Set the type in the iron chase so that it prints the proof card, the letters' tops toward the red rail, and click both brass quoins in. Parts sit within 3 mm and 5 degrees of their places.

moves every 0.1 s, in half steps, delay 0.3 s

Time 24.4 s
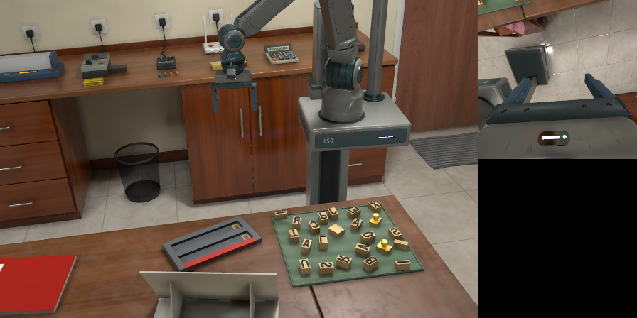C529 R486665620499600500400499496110e560564644

hold
B495500504
B482500514
B465499528
R500498506 B454498538
B451498539
B457499533
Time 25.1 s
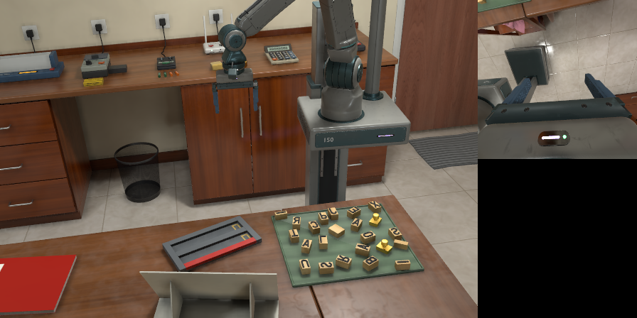C529 R488665623499600501400500492110e561564650

B471499522
B488500509
B499500495
B502500483
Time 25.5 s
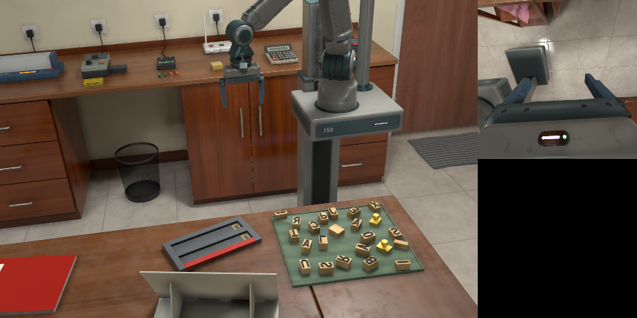C529 R493665633499600500402499482110e563564666

B501500474
R499500504 B500500465
R499500501 B500500457
B500500449
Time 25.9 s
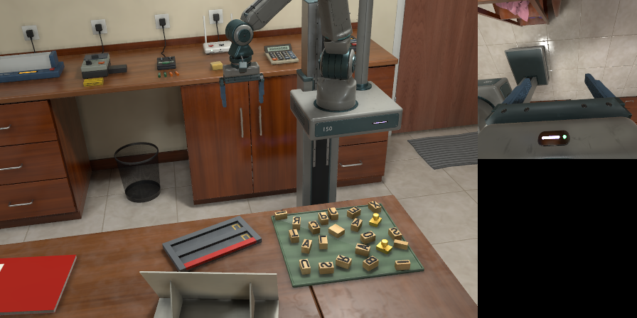C529 R490665636499600500401499486110e562564667

B500500442
B499500435
R499500501 B500500429
B500500424
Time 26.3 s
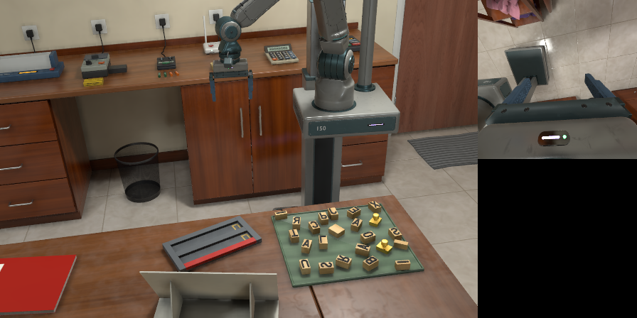C529 R480665649499600500400499500110e556564670

B500500421
B500500418
B500500416
B500500416
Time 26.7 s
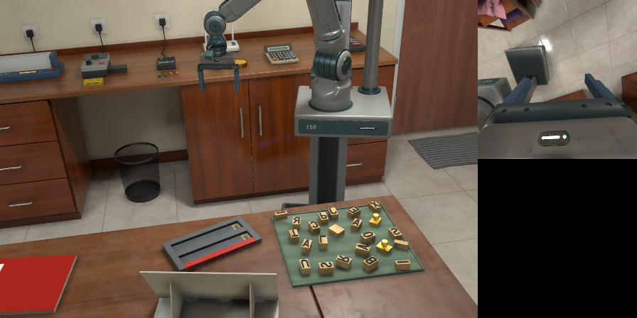C529 R469665672500600501402500522110e548564675

B500500417
B500500419
B500500422
B500500427
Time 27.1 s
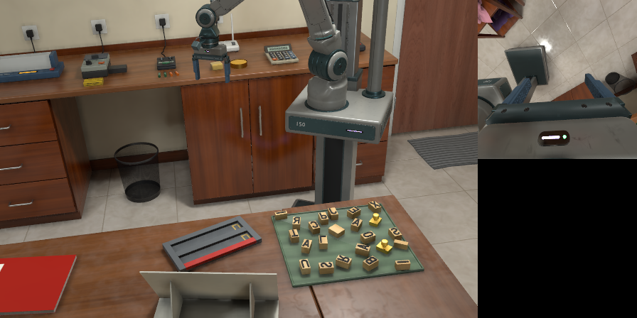C529 R464665699500600501411500545110e540564683

B500500432
B500500439
B500500446
B500500454
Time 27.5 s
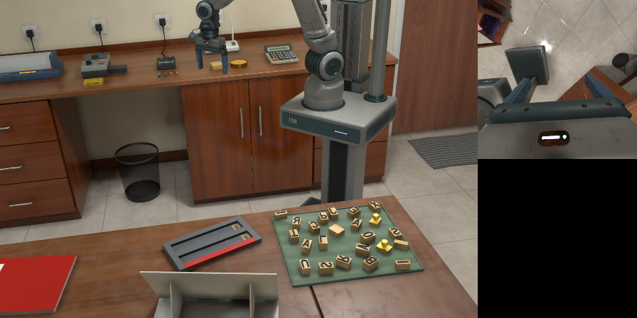C529 R464665724500600501423500564110e536564692

R501500499 B500500463
B500500472
R500500497 B500500482
B500500491
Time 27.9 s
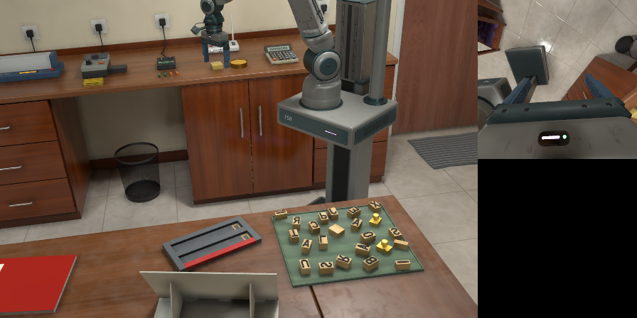C529 R467665739500600501433500574110e534564698

B501500501
B504500511
B508500523
R497500497 B512500534
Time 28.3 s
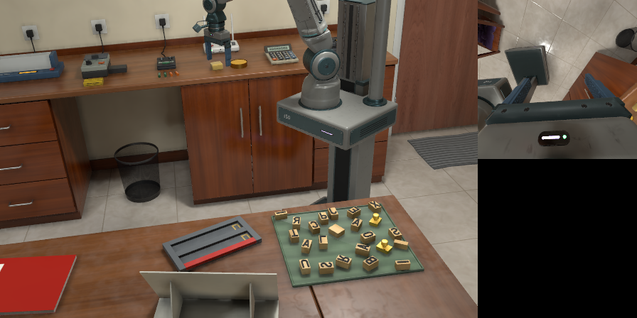C529 R469665743500600501435500576110e533564699

B515500543
R500500497 B518501551
B521501559
B524501565
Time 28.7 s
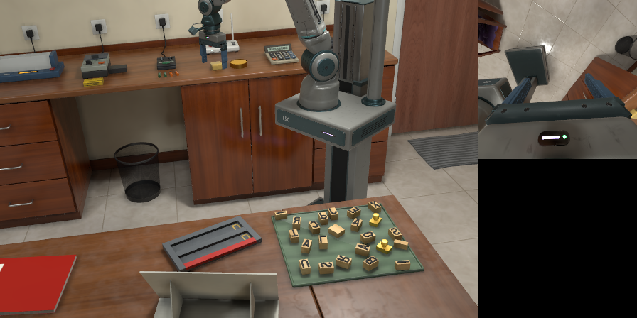C529 R462665730500600501429500570110e531564692

B526501571
B528502577
B530502582
R500500497 B530502583
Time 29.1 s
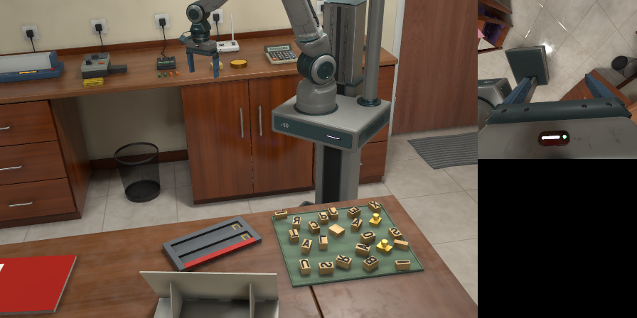C529 R454665702500600501417500556110e528564677

B530502584
B530503584
B530503583
B529502578
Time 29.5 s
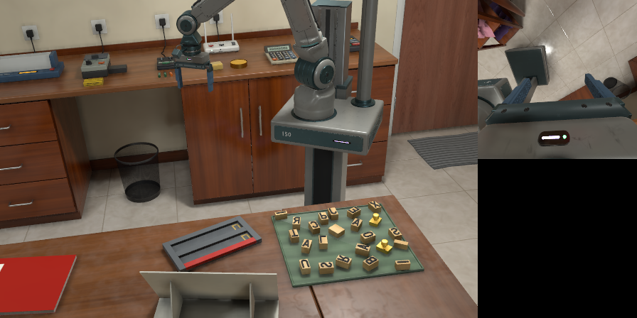C529 R450665663500600501406500535110e528564657

B527502572
B525502568
B523502563
B521501553
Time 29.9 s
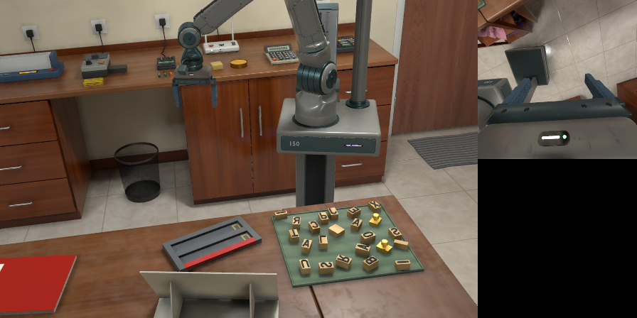C529 R456665626500600501401499512110e533564638

R500498503 B517501544
B513501536
B510501528
R499500501 B506501516
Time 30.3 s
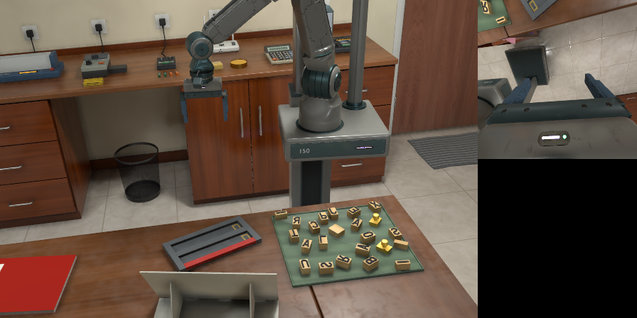C529 R465665600499600501400499495110e539564626

B503501506
R497500503
hold
hold
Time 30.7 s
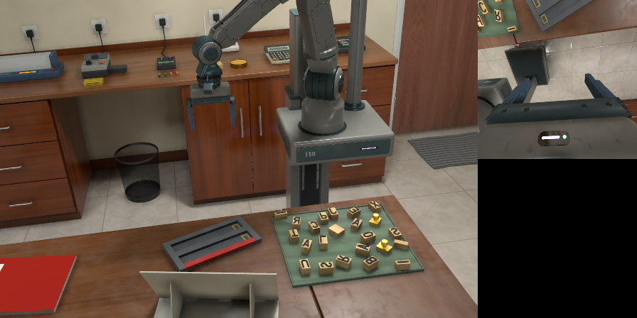C529 R469665593499600500401499490110e542564622

hold
R527510494500498500460 B500500500
R556524486500496500460
R587536476500490500460
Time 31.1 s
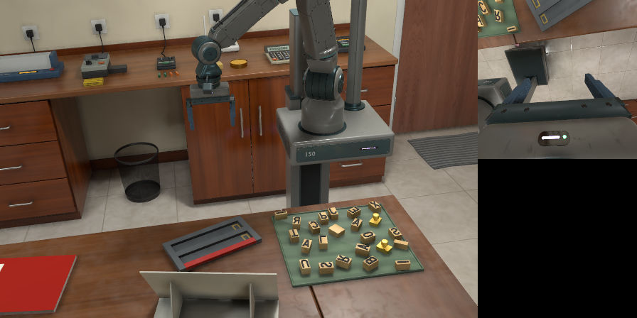C529 R469665593499600500401499490110e542564622

R605544473500486500473
R615548471500484500500
R617548471500484500500
R619548470500482500500
